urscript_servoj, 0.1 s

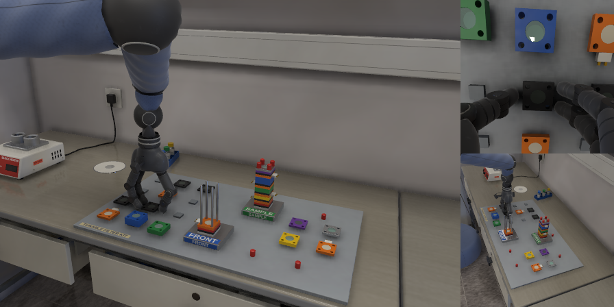R joints 105 58 -124 122 -68 -4 37, 594 -363 32, -1 1 -100, -40 92 1, 52, tips 0 -38 176, 15 37 178, -15 36 178. Torso joints 671. Base. Camera 77 -1228 552, 65 68 -34, 73 -68 2
servoj([1.8285, 1.0175, -2.1673, 2.1371, -1.1794, -0.0762, 0.6532])
rq_move(168)
set_thumb([0.000, -0.038, 0.176])
set_index([0.015, 0.037, 0.178])
set_middle([-0.015, 0.036, 0.178])
set_torso([0.671])
set_base([0.000, 0.000, 0.0000])

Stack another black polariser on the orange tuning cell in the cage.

servoj([1.8236, 1.0175, -2.1676, 2.1334, -1.1754, -0.0779, 0.6497])
rq_move(167)
set_thumb([0.000, -0.039, 0.177])
set_middle([-0.015, 0.037, 0.178])
set_base([0.000, 0.000, 0.0003])
